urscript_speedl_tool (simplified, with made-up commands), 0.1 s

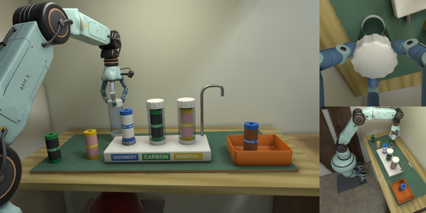R -203 191 941, 0 100 0, -81 0 -59, 53, tips 0 -32 146, 31 18 146, -30 18 146. Base. Camera 385, -1 23 97, 100 6 0

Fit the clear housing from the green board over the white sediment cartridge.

speedl(in_tool([0.014, 0.004, -0.245, 0.00, 0.00, -0.17]), a=5)
rq_move(186)
set_thumb([0.000, 0.000, 0.000])
set_index([0.000, 0.000, 0.000])
set_middle([0.000, 0.000, 0.000])
set_base([0.000, 0.000, 0.00])
